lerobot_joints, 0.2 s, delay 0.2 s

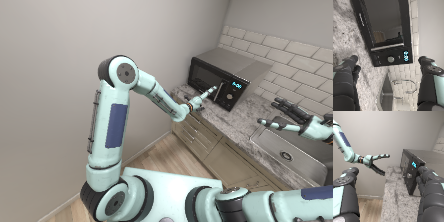R joints 65 5 5 115 29 109 -83, 445 -435 1222, 68 72 -13, 73 -68 1, 152, tips 0 -92 177, 15 90 178, -15 90 178. L joints -22 45 8 121 152 59 -42, 635 -194 1100, 69 -70 -18, 2 -23 97, 152, tips 0 92 176, 15 -91 178, -15 -90 178. Torso joints 535. Camera 47 10 1618, 65 8 -76, 13 -99 0
{"right_j1.pos": 65.3, "right_j2.pos": 5.0, "right_j3.pos": 5.2, "right_j4.pos": 115.5, "right_j5.pos": 29.2, "right_j6.pos": 108.7, "right_j7.pos": -82.7, "right_grip.pos": 100, "right_thumb_x.pos": 0.0, "right_thumb_y.pos": -91.8, "right_thumb_z.pos": 176.7, "right_index_x.pos": 15.2, "right_index_y.pos": 90.1, "right_index_z.pos": 178.2, "right_middle_x.pos": -15.2, "right_middle_y.pos": 90.1, "right_middle_z.pos": 178.2, "left_j1.pos": -22.2, "left_j2.pos": 44.6, "left_j3.pos": 8.3, "left_j4.pos": 120.6, "left_j5.pos": 152.5, "left_j6.pos": 58.6, "left_j7.pos": -42.5, "left_grip.pos": 100, "left_thumb_x.pos": 0.0, "left_thumb_y.pos": 92.3, "left_thumb_z.pos": 176.4, "left_index_x.pos": 15.2, "left_index_y.pos": -90.7, "left_index_z.pos": 178.1, "left_middle_x.pos": -15.2, "left_middle_y.pos": -90.4, "left_middle_z.pos": 178.2, "t1.pos": 535.0}

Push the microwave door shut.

{"done": true}
